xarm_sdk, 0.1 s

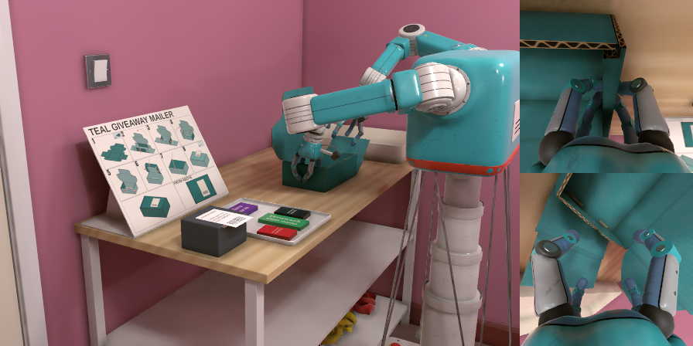R 450 -159 134, 45 10 -89, 89 -8 45, 95, tips 0 -54 124, 55 0 123, 0 54 123, -55 0 123. L 466 95 37, 22 1 -98, -69 71 -15, 12, tips 0 13 121, 12 0 120, 0 -12 121, -12 0 121. Base. Camera -304 1642 535, 50 -82 -27, -86 -52 0
right.set_servo_cartesian([450.3, -159.2, 134.3, 153.3, -7.3, 88.6])
right.set_gripper_position(641)
right.move_thumb(0.0, -54.2, 123.5)
right.move_index(54.7, 0.0, 123.4)
right.move_middle(0.0, 54.2, 123.1)
right.move_ring(-54.8, 0.0, 123.0)
left.set_servo_cartesian([465.9, 95.4, 37.5, -171.5, 9.1, -134.5])
left.set_gripper_position(78)
left.move_thumb(0.0, 12.6, 120.9)
left.move_index(11.7, 0.0, 120.3)
left.move_middle(0.0, -12.3, 121.3)
left.move_ring(-12.5, 0.0, 120.9)
base.move(0.0, 0.0, 0.0)

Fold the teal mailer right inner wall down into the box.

right.set_servo_cartesian([450.6, -172.7, 141.8, 156.9, -4.0, 95.8])
right.set_gripper_position(643)
right.move_thumb(0.0, -54.4, 123.5)
right.move_index(55.0, 0.0, 123.4)
right.move_middle(0.0, 54.5, 123.1)
right.move_ring(-55.3, 0.0, 123.3)
left.set_servo_cartesian([465.7, 95.0, 33.2, -171.8, 9.1, -134.6])
left.set_gripper_position(0)
left.move_thumb(0.0, -12.5, 101.9)
left.move_index(-19.8, 0.0, 92.3)
left.move_middle(0.0, 22.2, 89.3)
left.move_ring(21.0, 0.0, 89.9)
